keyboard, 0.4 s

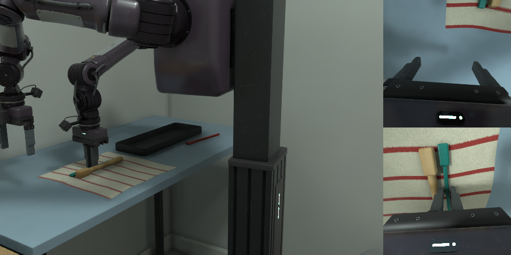R -315 445 1303, 1 100 1, -83 0 56, 14. L -493 351 1178, 0 100 0, 83 0 -56, 110. Base. Camera 461, 0 24 97, 100 1 0

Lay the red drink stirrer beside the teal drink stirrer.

R> f1 w1
